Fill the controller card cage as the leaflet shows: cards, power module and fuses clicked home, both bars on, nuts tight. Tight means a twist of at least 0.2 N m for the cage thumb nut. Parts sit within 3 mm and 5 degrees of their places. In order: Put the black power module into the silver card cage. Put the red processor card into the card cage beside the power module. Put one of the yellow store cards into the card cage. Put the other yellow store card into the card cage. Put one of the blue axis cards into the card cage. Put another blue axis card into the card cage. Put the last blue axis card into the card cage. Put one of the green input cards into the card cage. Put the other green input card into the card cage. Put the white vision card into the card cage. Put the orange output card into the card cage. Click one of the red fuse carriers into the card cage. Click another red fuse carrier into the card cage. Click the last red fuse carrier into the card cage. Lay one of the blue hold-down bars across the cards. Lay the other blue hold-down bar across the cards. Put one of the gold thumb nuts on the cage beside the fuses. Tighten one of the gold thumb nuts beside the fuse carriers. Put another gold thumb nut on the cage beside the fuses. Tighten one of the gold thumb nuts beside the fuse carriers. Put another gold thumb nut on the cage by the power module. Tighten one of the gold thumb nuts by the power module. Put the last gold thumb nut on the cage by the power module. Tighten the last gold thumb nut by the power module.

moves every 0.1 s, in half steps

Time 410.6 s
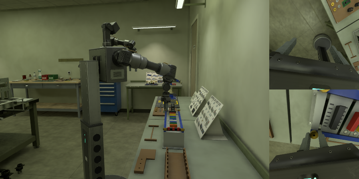C509 R572620717499600500516500401026e571527662 L497535823500600500554500416110e436452820

R502500500500618498500e500498500
R502500500500620500500e500500500
R502500500500620500500e502492502
R502500500500618500500e500498502
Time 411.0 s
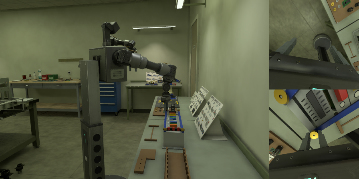C509 R572620717500600500438500421026e571527661 L497535823500600500554500416110e436452820

R502500500500620500500e500500502
R502500500500620500500e500502500
R502500498500620500500e500502502
R502500498500618500500e500500504
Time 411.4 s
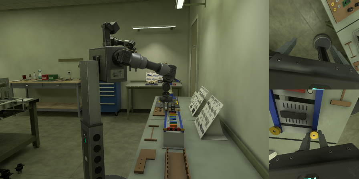C509 R572620717500600501400500491026e571527661 L497535823500600500554500416110e436452820

R502500498498620500500e498502502
R500500498500620500500e500498506
R500500498500620500500
R500500500500620500500
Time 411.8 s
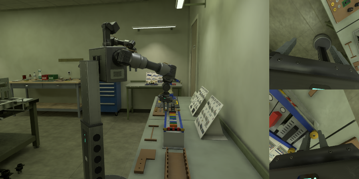C509 R572620717500600500426500567026e571528661 L497535823500600500554500416110e436452820

R500500500500620500500e494522494
R500500500500596500500
R500500500500550500500
R500500500500516500500
